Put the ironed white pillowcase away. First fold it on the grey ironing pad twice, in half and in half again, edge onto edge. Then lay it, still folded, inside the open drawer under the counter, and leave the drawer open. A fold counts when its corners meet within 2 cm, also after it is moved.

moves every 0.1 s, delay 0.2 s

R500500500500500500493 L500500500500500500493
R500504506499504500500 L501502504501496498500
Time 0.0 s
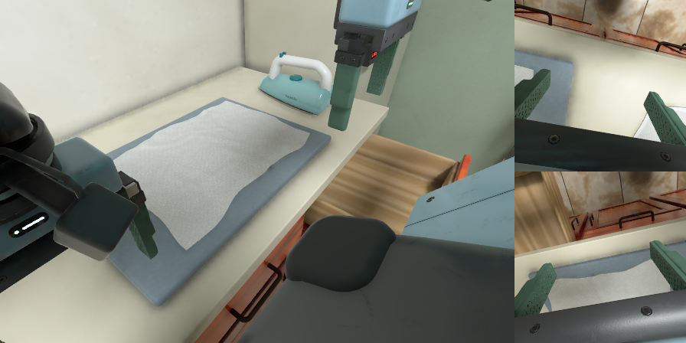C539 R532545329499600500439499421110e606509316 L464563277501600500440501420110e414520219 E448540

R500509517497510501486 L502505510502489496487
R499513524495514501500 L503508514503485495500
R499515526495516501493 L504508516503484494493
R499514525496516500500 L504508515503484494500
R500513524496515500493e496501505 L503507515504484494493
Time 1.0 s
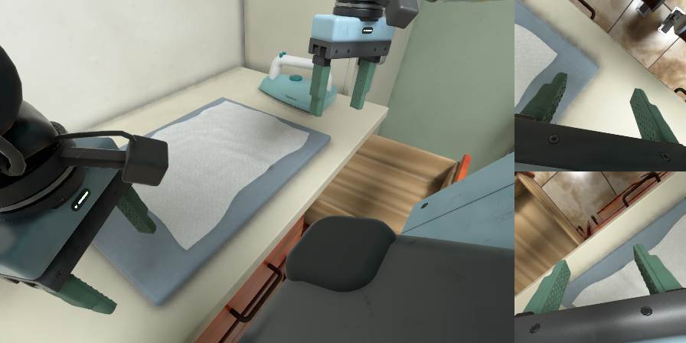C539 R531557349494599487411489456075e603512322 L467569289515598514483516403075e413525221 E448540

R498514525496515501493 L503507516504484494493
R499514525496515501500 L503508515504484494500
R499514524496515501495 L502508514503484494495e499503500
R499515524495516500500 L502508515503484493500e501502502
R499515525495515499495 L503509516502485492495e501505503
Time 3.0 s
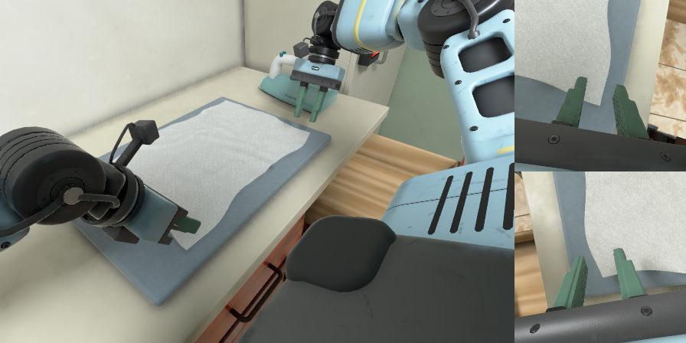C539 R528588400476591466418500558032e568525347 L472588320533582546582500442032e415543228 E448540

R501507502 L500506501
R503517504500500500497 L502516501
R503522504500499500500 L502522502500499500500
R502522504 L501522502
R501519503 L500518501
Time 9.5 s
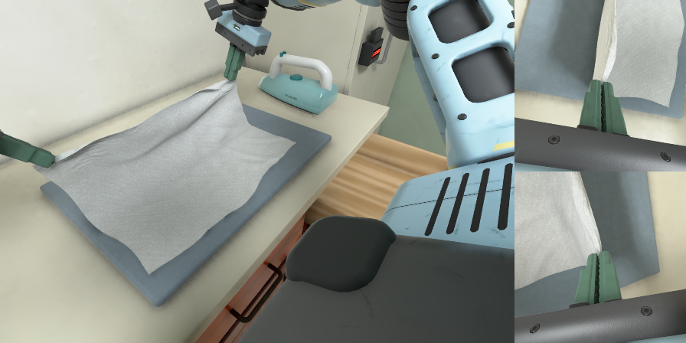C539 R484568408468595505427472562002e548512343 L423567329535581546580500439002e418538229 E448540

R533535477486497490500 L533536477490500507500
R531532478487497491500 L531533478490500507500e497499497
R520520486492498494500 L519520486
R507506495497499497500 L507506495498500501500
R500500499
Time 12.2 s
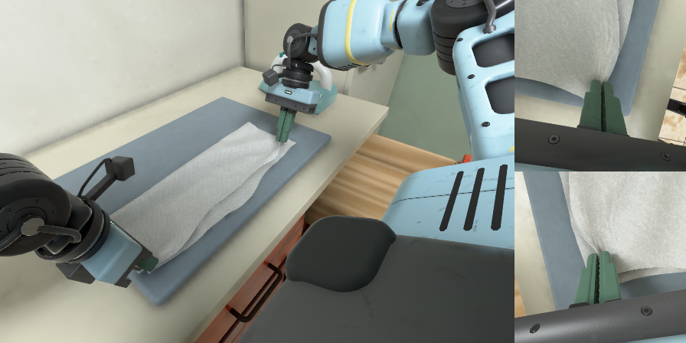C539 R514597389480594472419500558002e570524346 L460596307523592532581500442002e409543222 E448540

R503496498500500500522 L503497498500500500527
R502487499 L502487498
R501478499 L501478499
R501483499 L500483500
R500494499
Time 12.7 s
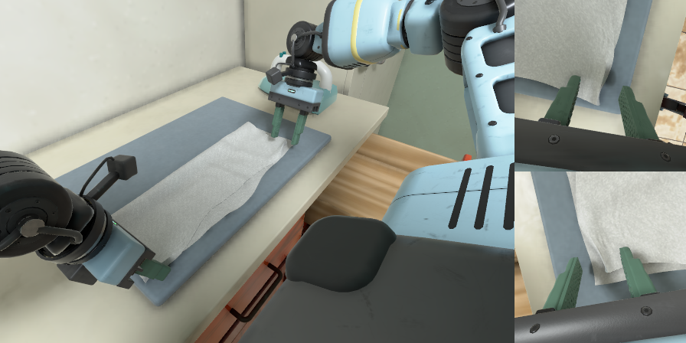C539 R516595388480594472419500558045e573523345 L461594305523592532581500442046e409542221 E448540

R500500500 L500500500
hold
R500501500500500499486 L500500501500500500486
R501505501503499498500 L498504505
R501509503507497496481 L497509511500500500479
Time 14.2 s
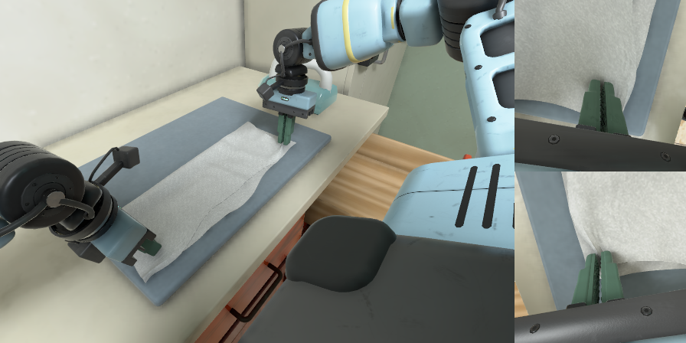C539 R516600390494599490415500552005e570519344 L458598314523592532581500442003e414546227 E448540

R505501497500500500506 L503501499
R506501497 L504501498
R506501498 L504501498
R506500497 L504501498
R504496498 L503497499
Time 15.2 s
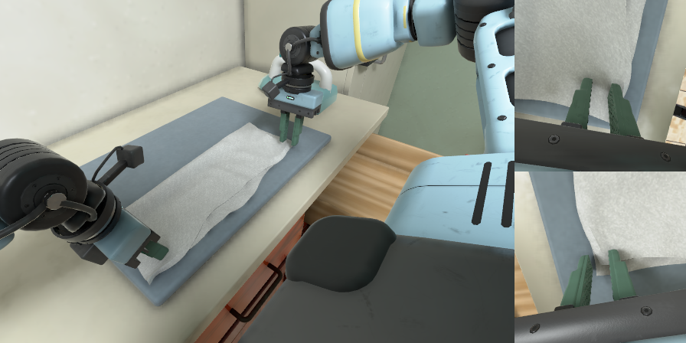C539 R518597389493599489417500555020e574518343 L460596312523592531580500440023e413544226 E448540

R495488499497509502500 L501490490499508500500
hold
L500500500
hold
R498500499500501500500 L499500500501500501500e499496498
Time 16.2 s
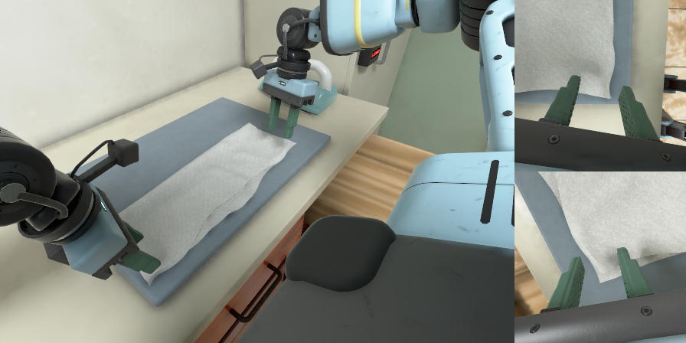C539 R511590385485598486433500575040e572514341 L460589306523593530564508424047e410540222 E448540

R474496482499515501500 L495499495507512511500
R473496482499515501500 L495498495508512511500
R473496482500515501500 L494499495508511511504
R473497482500514501500 L495499495507511511500
R473497482499514501503 L495499495507512511500
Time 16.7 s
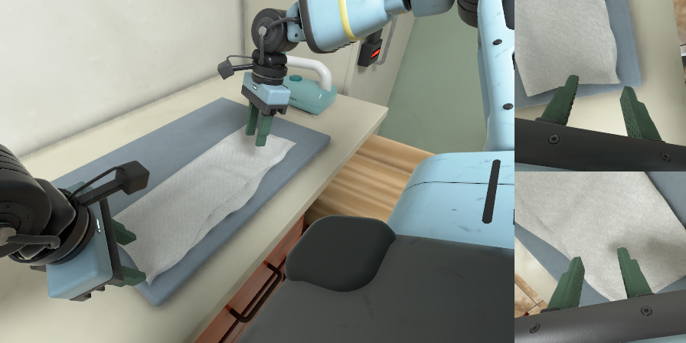C539 R497588375480598490457500590040e566507339 L457589303511592538542531414050e407537218 E448540

R474498482499515501500e484491496 L495499496507512511500
R474498481500515501500e488496498 L495500496507511511500
R472499479500515501500e488499500 L495500496509511510500e494495489
R470500478499516501500e485499501 L496499496510512508504
R467501475498517501500e482500502 L495500496511511505500
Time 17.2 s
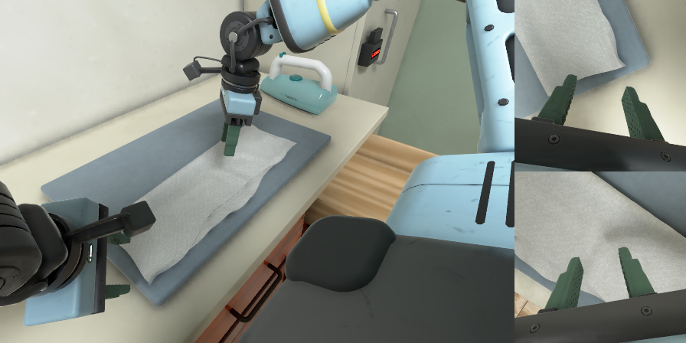C539 R483586365477597495483501599043e558501336 L454588300502587549515548414054e405534214 E448540

R465502473498518501500e479502502 L496501496512511502500
R465503471498518501500e477504502 L496502496513511501500
R465503470498518501500e475504502 L497501496513511501503
R465503471498518502500e474505502 L497501495513512502500
R465504471498518502500e472507501 L497501495514512502500
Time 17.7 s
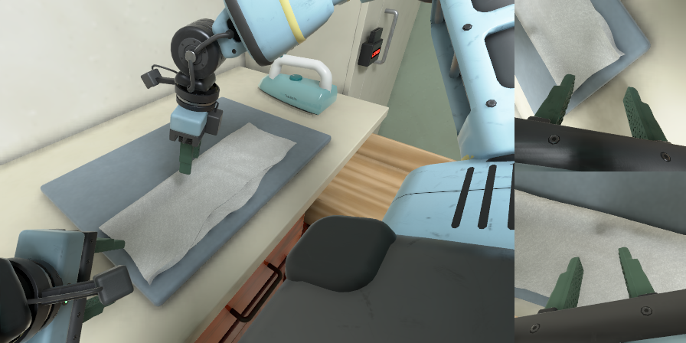C539 R465587351476597500514504599043e547501337 L451588298506575566492566426058e399537204 E448540

R466505470498518501500e470509500 L497502496514511501500
R466504470498518501500e469511500 L496502496513511501503
R465504471498518502500e470519504 L496502495513511502500
R468504473498517502500e473531510 L497502495512510502500
R480503483499511501500e484526509 L499501497508507501500
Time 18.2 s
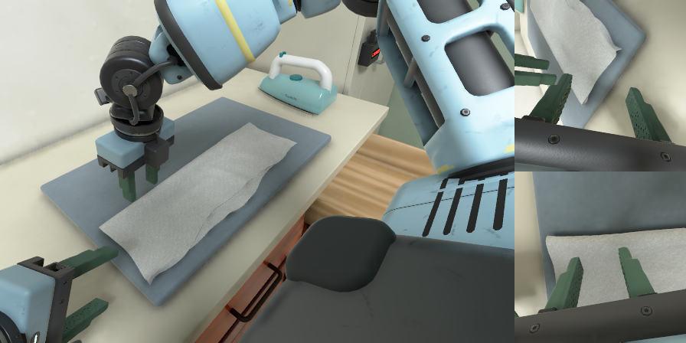C539 R447589335475597505545507589043e531505337 L450589296519557580476582448064e393547191 E448540

hold
hold
hold
R499509493503499495500e490522506
R499518487507498491500e479548511 L499500500
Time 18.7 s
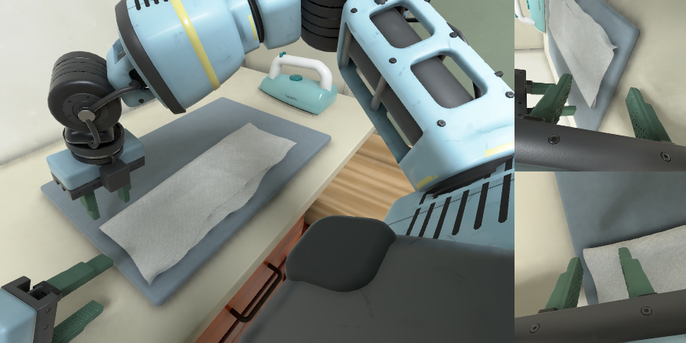C539 R438590327474596508559509580043e523514340 L449590294527547584469587461064e392552185 E448540

R499521490507499492500e483551511
R500517496504500496500e490540507
R500516498e495525504
R500515499e497515501
R499509500
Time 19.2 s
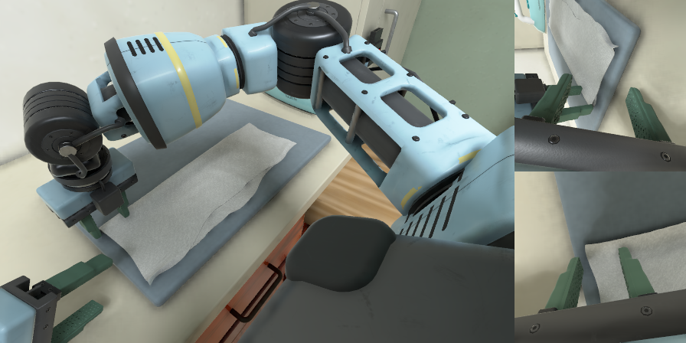C539 R437597323484597515558497581043e517533344 L449590295527547584470587461064e392552185 E448540

R500504500500500500489 L500501500
R501503501
R501504502500500499479
R501503502
R500503500500500500490
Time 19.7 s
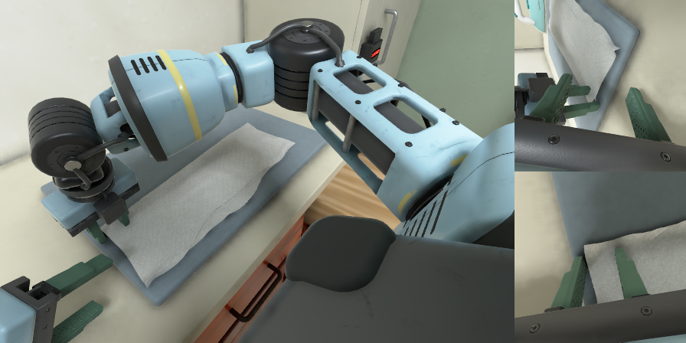C539 R437601324484597516558496581032e516536344 L449590295527547584470587461064e392552185 E448540

R501503501
R501504501499500500494
R501504501499500500494
R501504501
hold
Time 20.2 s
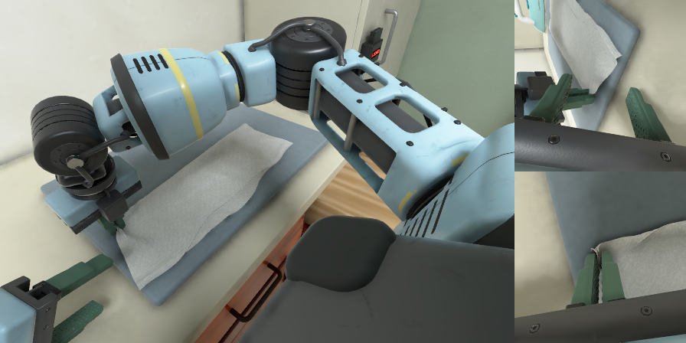C539 R438600325484597516558496581005e517536344 L449590295527547584470587461064e392552185 E448540

hold
hold
R498503496495499503500
R494502492490499507500
R492502489487499509500
R492501488486499509500
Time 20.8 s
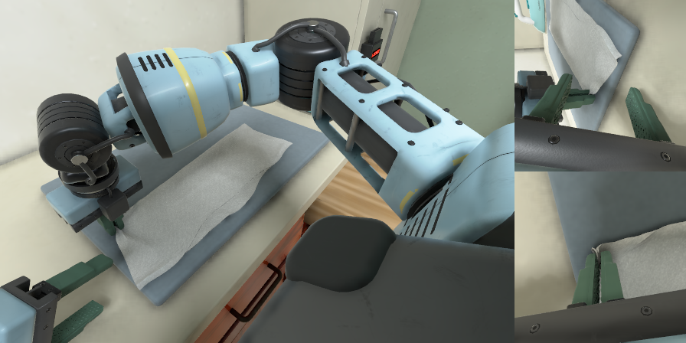C539 R437600324481598512558501581004e518536345 L449590295527547584470587461064e392552185 E448540

R492500488486499509500
R491500488487499509500e511503504
R491499488487499509500e510499503
R492499489487500508500e510500503
R495499494492500505500e506501502
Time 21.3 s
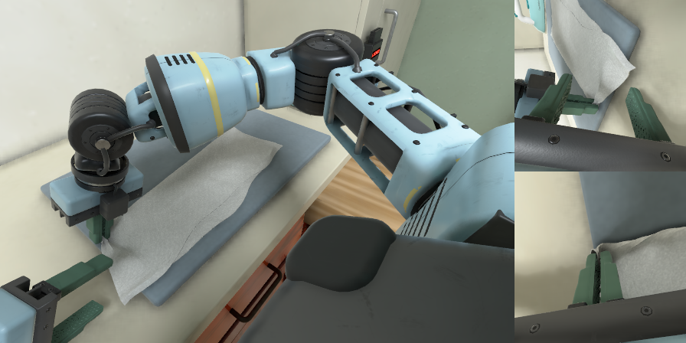C539 R433599318466593489554529579003e524540348 L449590295527547584469587461064e391552185 E448540

hold
R499500499499500501500
hold
hold
hold
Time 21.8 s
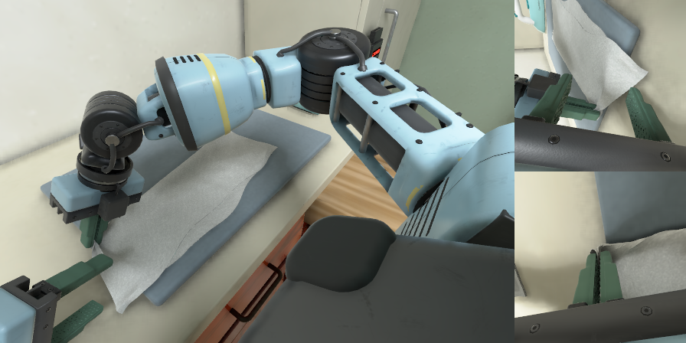C539 R432599316460589480552540575003e527540349 L449589294527547584470587461064e392552185 E448540

hold
L509499513496503500491
L518499526492505501484
L522500532492506502500
R501500501 L521503530494505501496e519472541
R500500500 L520506527
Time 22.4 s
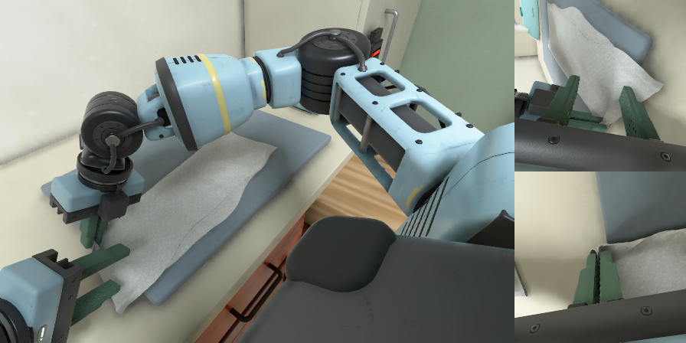C539 R432599316460589480552541575003e527540348 L454589302530553579467584456048e394545193 E448540

L517508525499500500500
L511511515
L504509507500500501500
L501506503
L501503503
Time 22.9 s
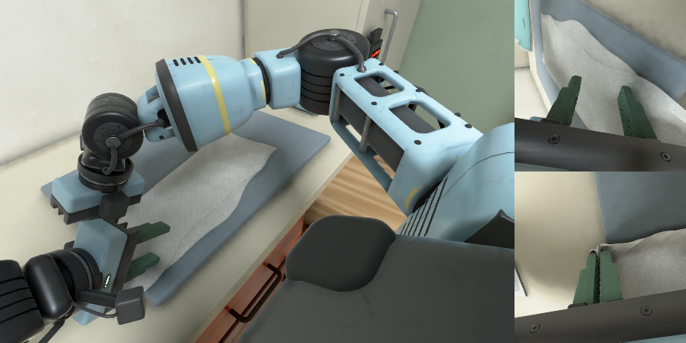C539 R431599316460589480552541575003e526540348 L462594314532557576465581454044e402542210 E448540

L501503505
L501503506
L501503504
hold
hold
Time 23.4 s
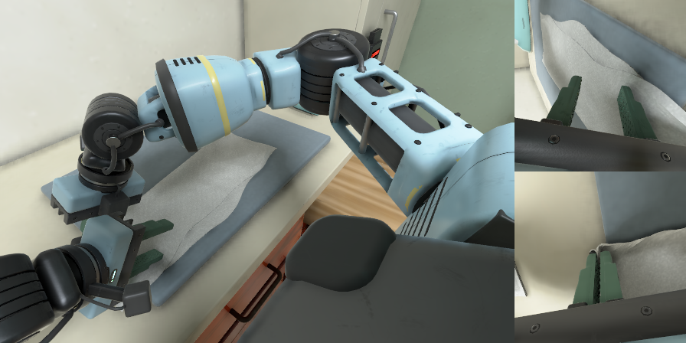C539 R431599316460589480552541575003e527540349 L462594316532557576465581454044e403543213 E448540

L500502500495499505494
L499501498489498510489e516463515
L499500498487499512500
L497501497487499512494
L496504496487499512500
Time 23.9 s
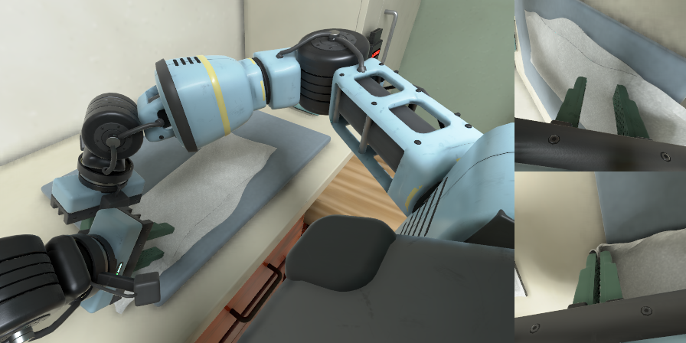C539 R431599316460589480552541575003e527540349 L462594315525567570458573445033e406536216 E448540

L496504496487499513494
L497503497487499513500
L497503496487499512494
L497503496487499512500
L497503497488499511500
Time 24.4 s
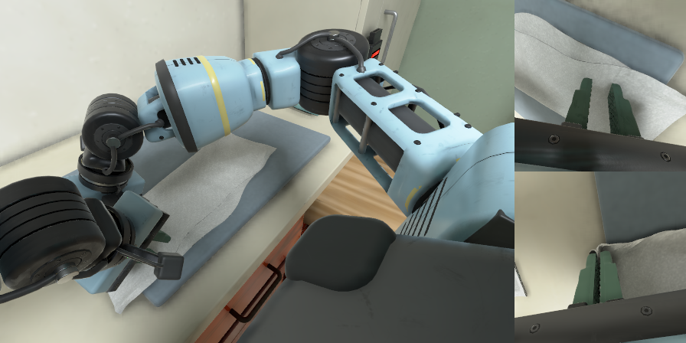C539 R431600316460589480552541575003e526540349 L461596314507586551446546430015e417522224 E448540

L499501498492500507500
Le499509503
L499500500500500501495e492517501
L498502499496499504500e498516505
L498501498491499508500e509512512
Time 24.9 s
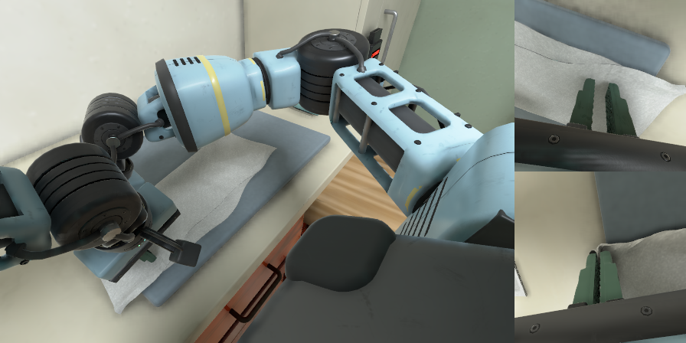C539 R431599316460589480552541575003e526540349 L460596312495592538441528424009e424521229 E448540

L499501498492500508500e507515511
L500501499e498520505
Le493521501
Re500501500 Le493524501
L500500500499500501503e495523501
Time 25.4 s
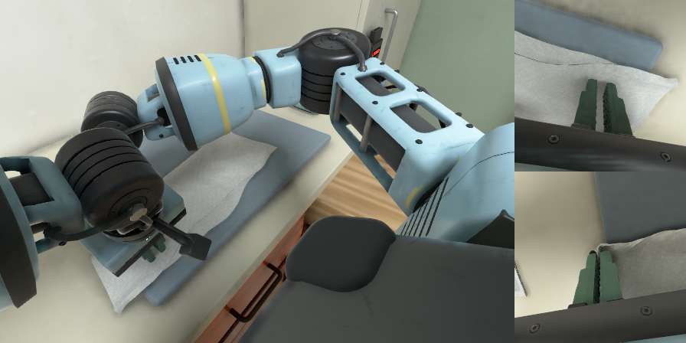C539 R432599316460589480552541575003e527540348 L460596311487595529440516422009e424529233 E448540

L499502499495499505503e506513507
L498503498492499508495
L498506498493500507500
L499507499
L500506501
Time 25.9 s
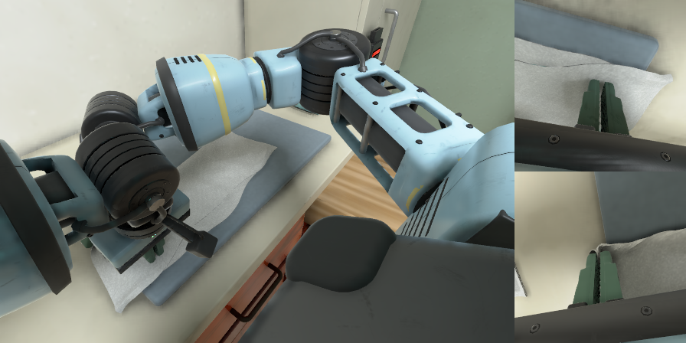C539 R432599316460589480552541575003e527540349 L459597311479595521439505421004e425537236 E448540

L501503503e501509502
L502501504500500500497e503510504
L502500504e502507502
L501495503501500500507e501502501
L499490500501500499511
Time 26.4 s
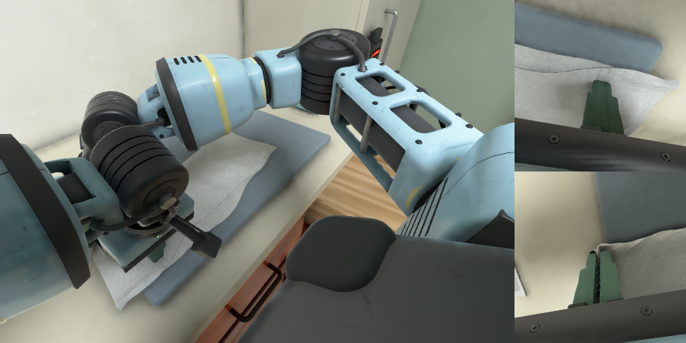C539 R432599316460589480552541575003e527540349 L460599312478595520439503421000e427540238 E448540

L497489496505500496500
L495491492510500492508
L494493489513500490500
L494493489514500489508
L494493489513500489500
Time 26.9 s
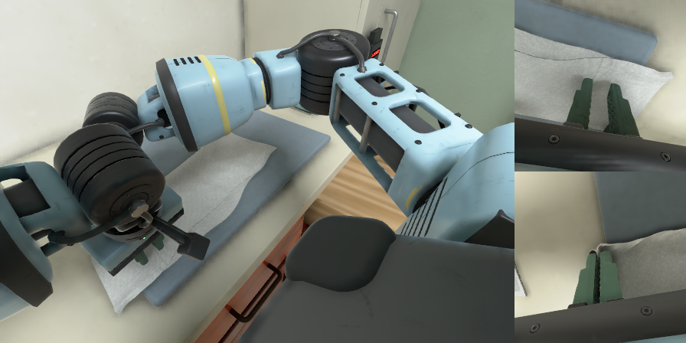C539 R432599316460589480552541575003e527540349 L458595310485594530440515422019e421541233 E448540

L494493488513500489508
L494494488513500489500
L493495488513500489507
L493496490513500490500
L494497491514500490508
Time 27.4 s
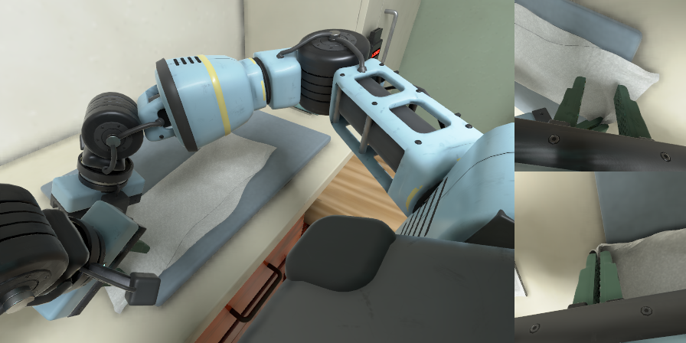C539 R432599316460589480552541575003e527540349 L455591304503585553446546429041e405546217 E448540

L495498491514500489500
L494499491514500489507
L494500492513500489500
L494499492513500489507
L494499491514500490500
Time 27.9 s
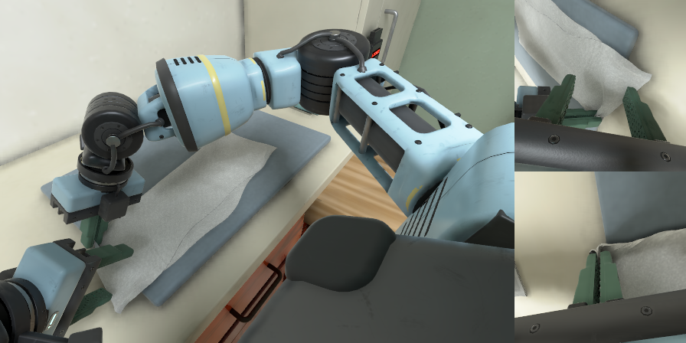C539 R432599316460589480552541575003e527540349 L451590298518566573458572445057e396559199 E448540

L494499491513500491500
L496500494508500494500
hold
hold
hold
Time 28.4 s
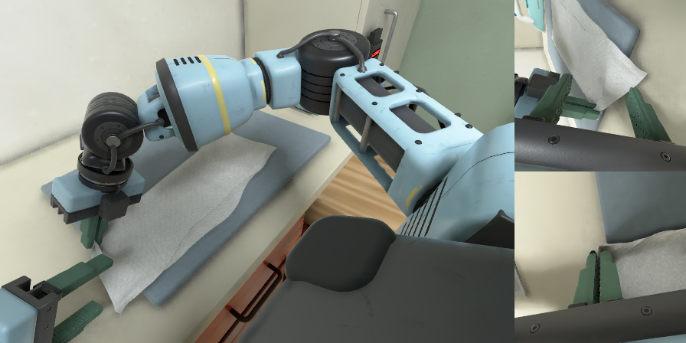C539 R432599316460589480552541575003e527540349 L449590294526547584470587461064e394572183 E448540

R499500499500500500509
R499500498500500500522
R499499498
R500499499500500499507 L500500501499500500494
R505489504 L501500503495500504500e498485511
